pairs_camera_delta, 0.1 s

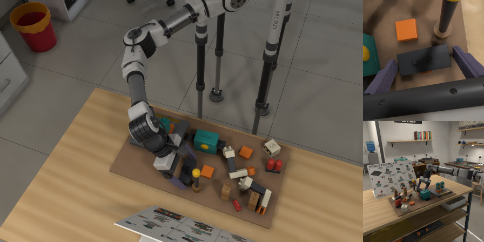R 17 153 1102, 53 60 59, -32 79 -52, 98. Base. Camera 1025, -5 -56 -82

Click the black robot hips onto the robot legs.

position x=+1 y=+1 z=+1 | base forward=+0 left=+0 turn_left=+0.0
